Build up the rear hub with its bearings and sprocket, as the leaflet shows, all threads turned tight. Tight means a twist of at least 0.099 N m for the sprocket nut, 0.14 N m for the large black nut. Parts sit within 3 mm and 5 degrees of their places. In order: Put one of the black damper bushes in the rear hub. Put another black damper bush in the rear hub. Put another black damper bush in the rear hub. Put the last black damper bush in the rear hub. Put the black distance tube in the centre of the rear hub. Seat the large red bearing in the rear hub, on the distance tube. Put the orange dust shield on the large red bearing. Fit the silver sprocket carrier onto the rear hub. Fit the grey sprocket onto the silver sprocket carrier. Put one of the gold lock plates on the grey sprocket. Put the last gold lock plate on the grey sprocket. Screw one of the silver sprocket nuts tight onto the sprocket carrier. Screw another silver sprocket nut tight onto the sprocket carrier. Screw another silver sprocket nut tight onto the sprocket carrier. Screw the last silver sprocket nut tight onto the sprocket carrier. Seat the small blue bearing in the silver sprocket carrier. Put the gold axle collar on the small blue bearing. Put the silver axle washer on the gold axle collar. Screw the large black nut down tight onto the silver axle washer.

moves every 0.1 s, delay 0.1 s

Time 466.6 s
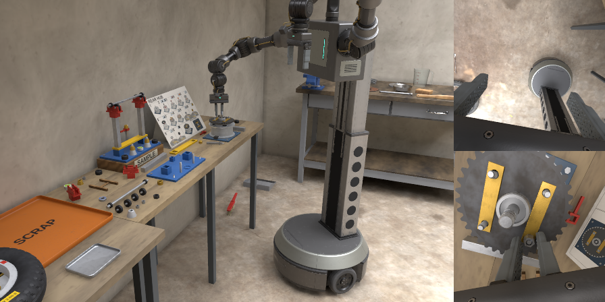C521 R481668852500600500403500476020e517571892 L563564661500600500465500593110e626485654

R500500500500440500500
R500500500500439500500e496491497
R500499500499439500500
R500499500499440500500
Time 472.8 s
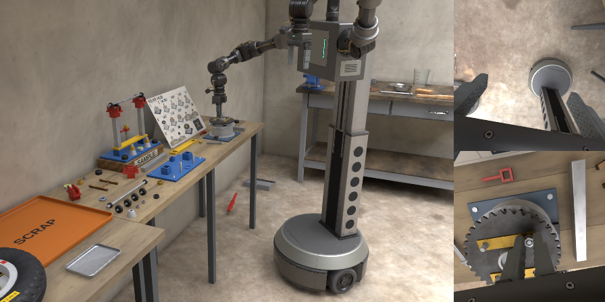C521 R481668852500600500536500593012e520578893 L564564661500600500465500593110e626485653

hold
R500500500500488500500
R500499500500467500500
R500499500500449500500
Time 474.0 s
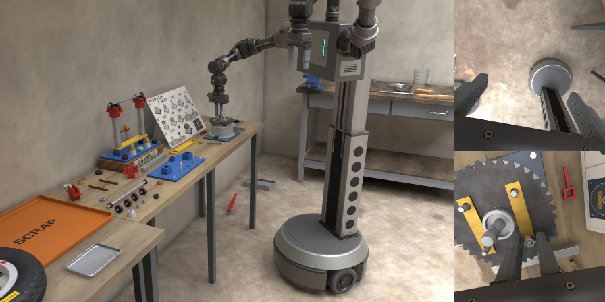C521 R481668852500600500406500535020e518574892 L563564661500600500465500593110e626485654

R500500500500439500500
R500500500500440500500
R501500500500439500500
R500499500500439500500
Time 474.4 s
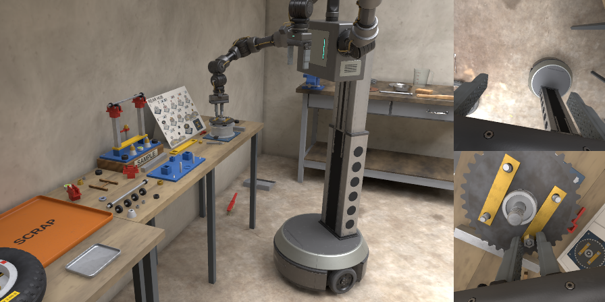C521 R481669852500600500410500457020e517571891 L563564661500600500465500593110e626485654

R500500500500440500500
R500500500500440500500e496490497
R501500500500440500500
R500499500499439500500
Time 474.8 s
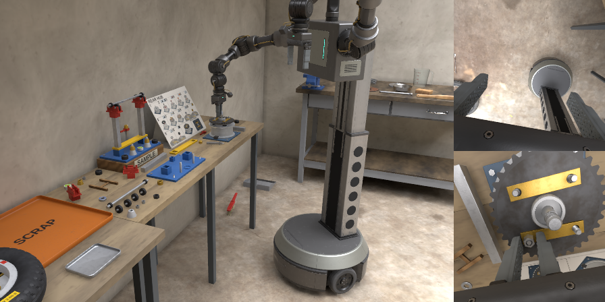C521 R481669852500600500468501405020e516568891 L563564661500600500465500593110e626485654

R500500500499440500500
R500500500500440500500
R501500500500440500500
R500499500500439500500
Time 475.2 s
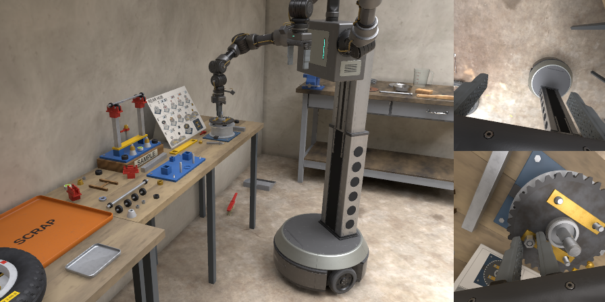C521 R481669852500600500546500411020e515565890 L564564661500600500465500593110e626485653

R500500500500439500500e497489497
R499500499500440500500
R500500500500440500500
R500499500500452500500
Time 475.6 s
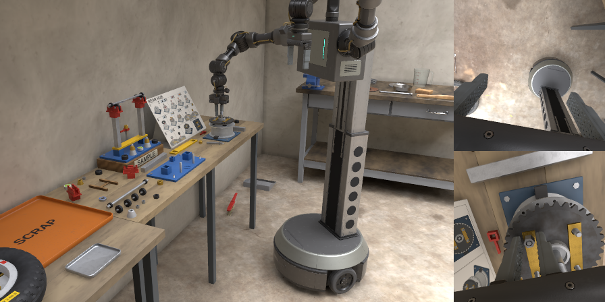C521 R481669852500600500596500472020e513562888 L563564661500600500465500593110e626485654

R500499500500473500500
R501500500
hold
R500500500500501500480
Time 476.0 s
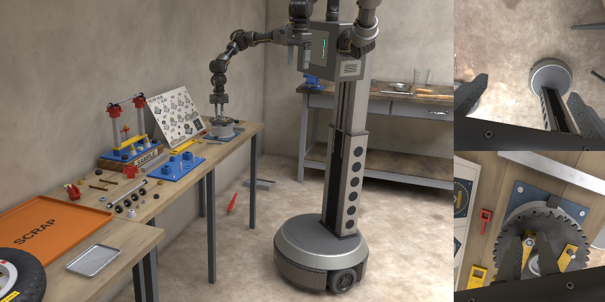C521 R481668852500600501599500516020e513560888 L563564661500600500465500593110e626485654

hold
hold
hold
hold
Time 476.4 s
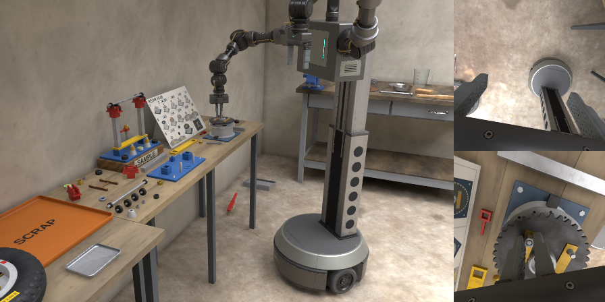C521 R481668852500600501599500516012e513560887 L563564661500600500465500593110e626485654

hold
R500500500500512500500
R500500500500533500500
R500500500500551500500
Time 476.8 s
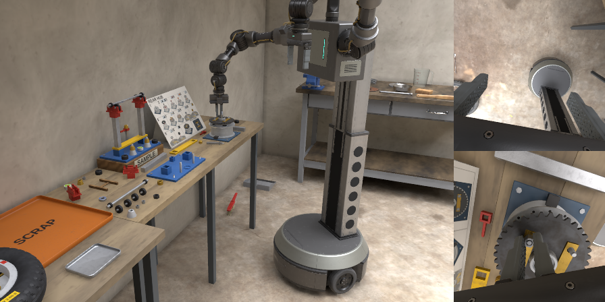C521 R481668852500600501600500506012e513560888 L563564661500600500465500593110e626485654

R500500500500559500500e504506505
R500500500500561500500
R500500500500560500500
R500500500500561500500
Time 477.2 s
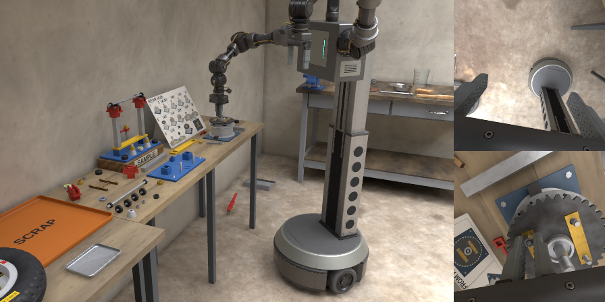C521 R481669852500600500576500435012e514563889 L563564661500600500465500593110e626485654

R500500500500560500500
R500500500500561500500e503507502
R500500500500561500500
R500500500500561500500
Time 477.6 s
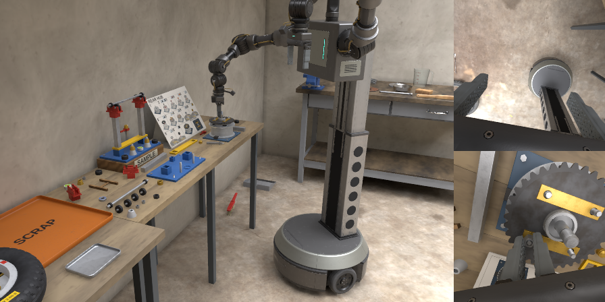C521 R481669852500600500505500400012e515567890 L563564661500600500465500593110e626485654

R500500500500560500500
R500500500500560500500
R500500500500560500500e502504502
R500500500500560500500
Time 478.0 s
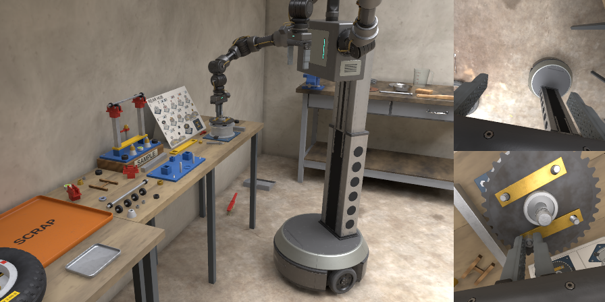C521 R481669852500600500432500427012e517570891 L563564661500600500465500594110e626485653

R500500500500560500500
R500500500500561500500
R500500500500560499500
R500500500500560499500
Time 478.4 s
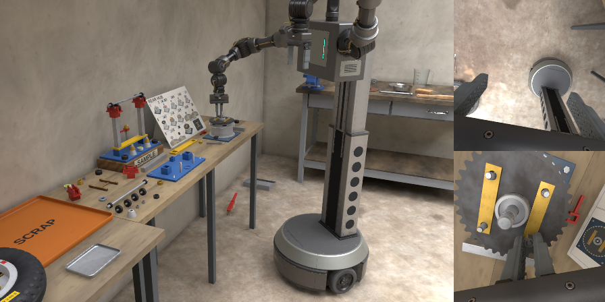C521 R481669852500600500400500499012e518572892 L563564661500600500465500593110e626485654

R500500500500560500500
R500500500500560500500
R500500500500560500500e501504500
R500500500500561500500
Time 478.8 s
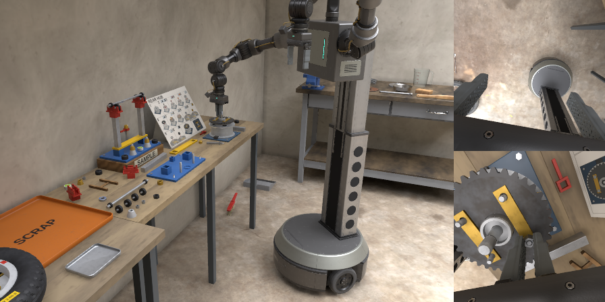C521 R481669852500600500429500571012e519575893 L563564661500600500465500593110e626485654

R500500500500560500500
R500500500500561500500
R500500500500561500500
R500500500500548500500
